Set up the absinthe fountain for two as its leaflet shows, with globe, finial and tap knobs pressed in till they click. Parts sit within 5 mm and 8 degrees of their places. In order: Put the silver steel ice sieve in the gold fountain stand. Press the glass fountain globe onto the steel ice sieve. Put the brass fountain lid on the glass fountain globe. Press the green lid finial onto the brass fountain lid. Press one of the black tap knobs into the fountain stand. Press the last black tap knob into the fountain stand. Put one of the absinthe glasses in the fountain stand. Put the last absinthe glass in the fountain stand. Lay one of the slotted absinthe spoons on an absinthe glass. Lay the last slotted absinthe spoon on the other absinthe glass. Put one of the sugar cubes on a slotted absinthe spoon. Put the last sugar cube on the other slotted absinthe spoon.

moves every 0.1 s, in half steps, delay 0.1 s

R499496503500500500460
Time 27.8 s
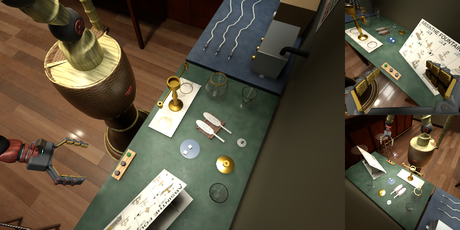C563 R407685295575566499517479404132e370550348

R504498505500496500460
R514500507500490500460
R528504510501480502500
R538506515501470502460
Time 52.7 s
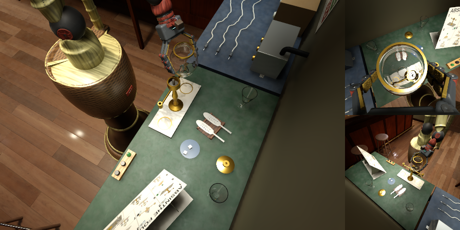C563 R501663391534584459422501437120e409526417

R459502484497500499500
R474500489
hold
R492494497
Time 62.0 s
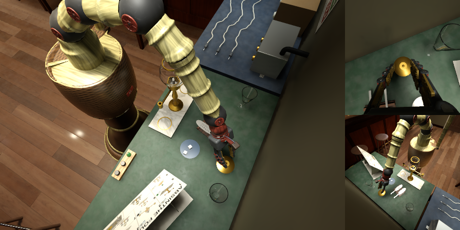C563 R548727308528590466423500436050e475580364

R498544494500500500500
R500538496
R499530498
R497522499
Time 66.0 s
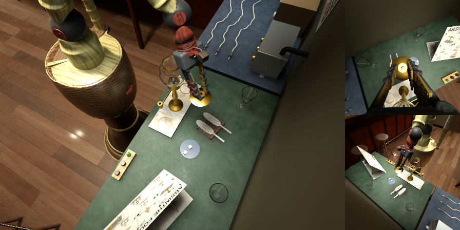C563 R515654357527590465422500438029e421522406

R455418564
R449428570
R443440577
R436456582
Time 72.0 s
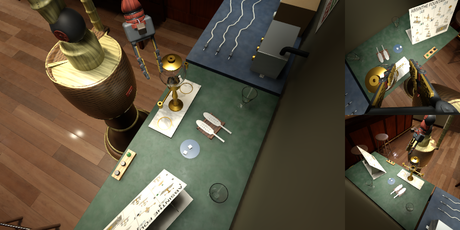C563 R472650370518589457408501462043e382520418

R439574434496526500500
R444582441496524500500
R449588443498522501500
R452590446498520501500
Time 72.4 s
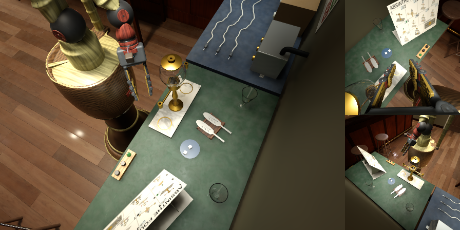C563 R459668355509588453402500481043e397523413

R454590445498518501500
R453590448497518499500
R451590449497520499500
R451590449497520499500
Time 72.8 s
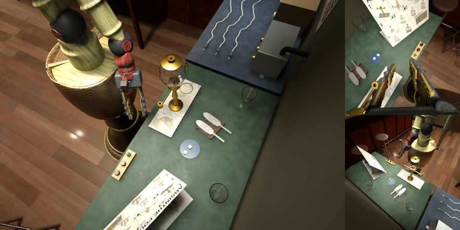C563 R450688343503588452400500494043e410534403

R453590448498518501500
R455590447498518501500
R456592449497518499500
R456588451497518499500
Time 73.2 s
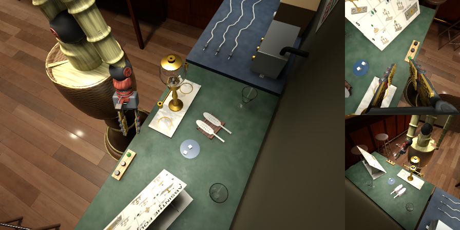C563 R443705333497588452400500506043e415545394

R457582453497518499500
R462570459498516501500
R470558469500512500500
R481538480499508498500
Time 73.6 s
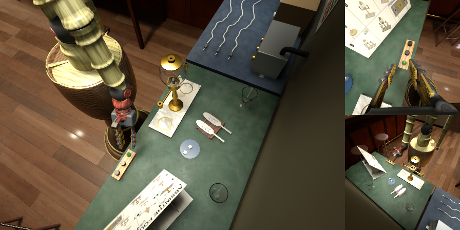C563 R434723323491587452402500519043e419564382

R487522488
R492508497498502501500
R496502500
hold
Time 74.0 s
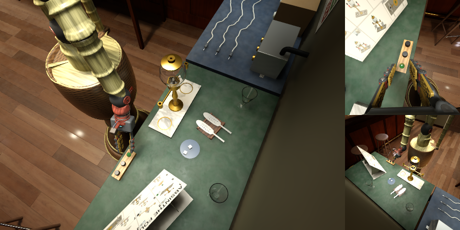C563 R432726321490587452402500521043e419567380

hold
hold
hold
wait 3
R500498504
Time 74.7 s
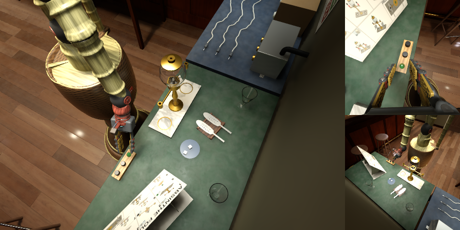C563 R432726321489587452402500521043e419567380

hold
hold
hold
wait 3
R500514494499500498492
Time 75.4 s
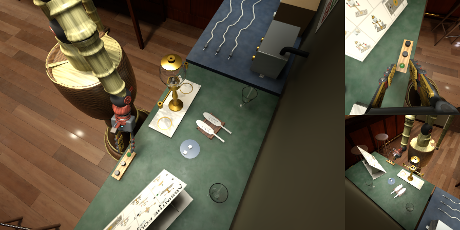C563 R433726321489587452402500521043e419567380

R498530486
R497540486
R498536490
R498530494e514530477
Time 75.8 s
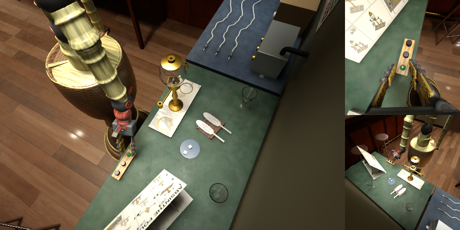C563 R433733318490587452402500521038e420572377

R497522497e516520476
R498512501e511512485
Re505506496
hold
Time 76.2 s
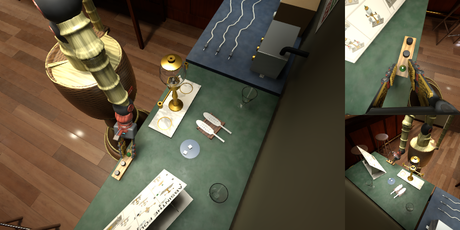C563 R432738318490587452402500521035e422577373

R499496503500500500465
hold
hold
hold
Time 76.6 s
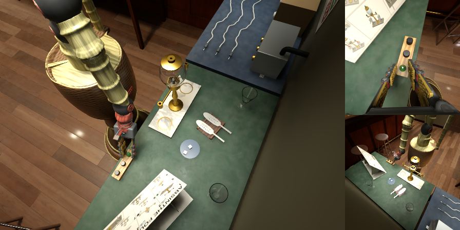C563 R432738318490587452402500521034e423577373

hold
hold
hold
hold
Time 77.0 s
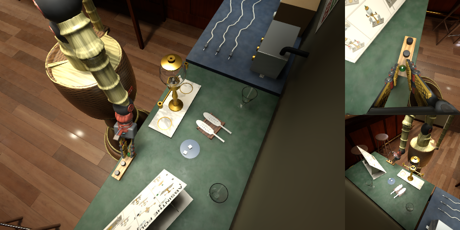C563 R432738318490587452402500521021e423577373

hold
hold
R498476501
R499454503
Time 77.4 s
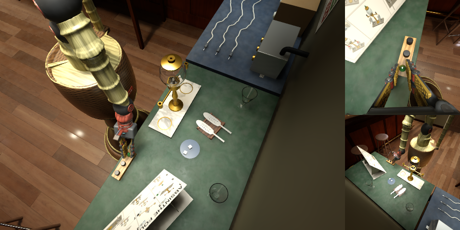C563 R432736318490587452402500521020e422576374

R504432509500498500500
R509420522500494500500
R519412537498490501500
R528410553499484503500
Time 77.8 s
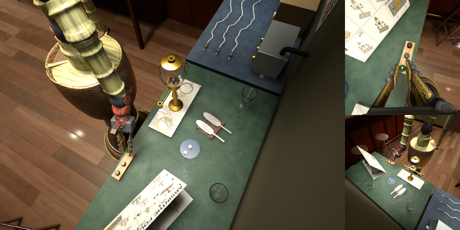C563 R435721322492587451401501517020e419562381

R533412564499482503500
R535412566500482500500
R534412564500482500500
R534412562500482500500
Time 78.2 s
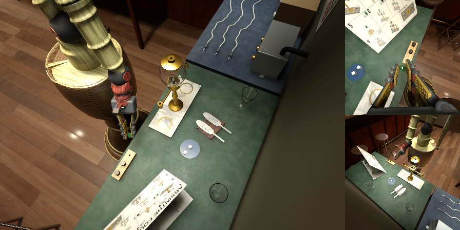C563 R442702335498586449400500504020e414546395

R536414561500482500500
R536414563500482500500
R536414563501482502500
R536414563501484502500
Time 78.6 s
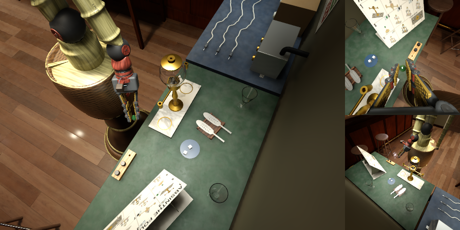C563 R449687347504586448400501493020e408535404

R537414560502484499500e436456545
R537414560502482499500e411474547
R536412563500480500500e402486540
R537414565502478499500e404496528
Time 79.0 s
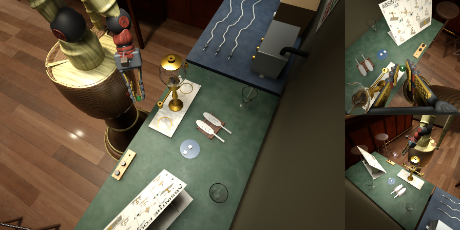C563 R457669360510585449402500481020e394526415

R541416563503476501500e412502516
R544416562505472502500e425502507
R552420563505470502500e445498497
R557426566504470500500
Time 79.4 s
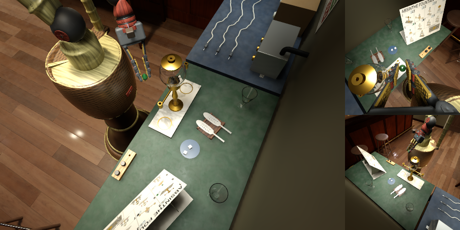C563 R465651374519586452407500463020e374526419

R562440568503470501500
R563452565503472501500
R559464556503476501500
R550476544503480501500
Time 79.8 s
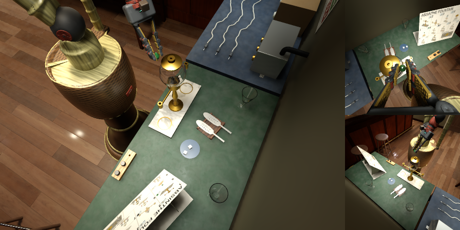C563 R479639389527587458417499444020e372524415

R536484531502486499500
R520490518502490499500
R506492509
R499494503
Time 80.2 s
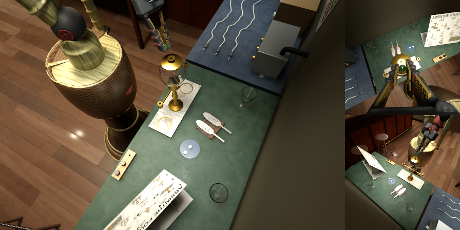C563 R485638394530587461421500438020e375523415

hold
hold
hold
hold
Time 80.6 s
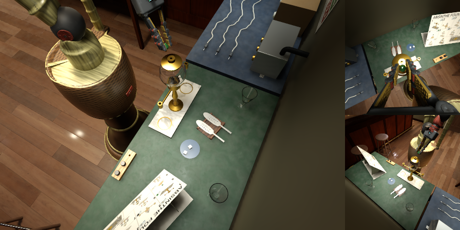C563 R485637394530587461422500438020e375523415

R497498499
hold
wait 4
R494496496
hold
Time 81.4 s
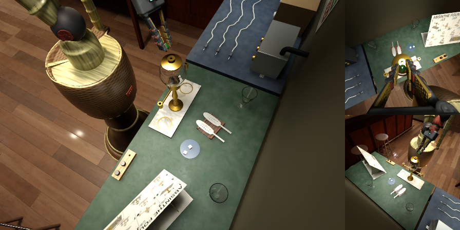C563 R485637394530587461422500438020e375523415

hold
hold
R497498499
hold
hold
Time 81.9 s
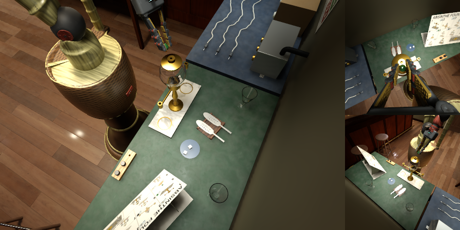C563 R485637394530587461421500438020e375523415

hold
hold
R506502489
R516506481
R519510477
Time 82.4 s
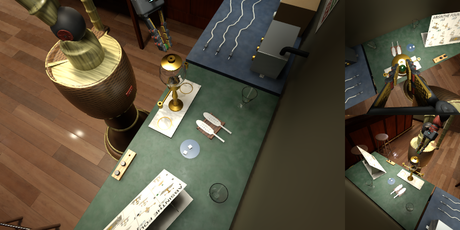C563 R486638393530587461422500438020e376523415

R517510478
R507512486
R500512494
R495510498501498497500
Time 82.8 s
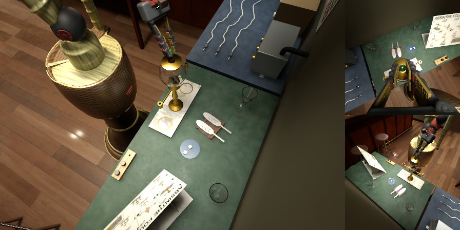C563 R490641389530587461421500438020e382523416

R496510500
hold
R497502499
hold
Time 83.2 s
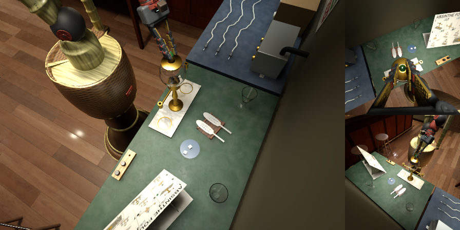C563 R490643389531587462422501437020e383523416

hold
R496500500
R496506500
R497510497
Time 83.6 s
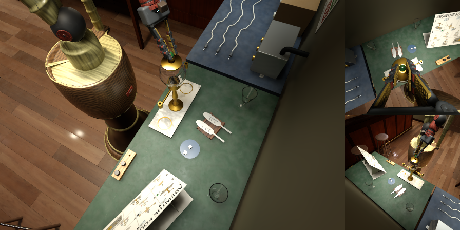C563 R490644389531587462422501437020e383523416

R497512497
R497516497
R497518497
R497518497
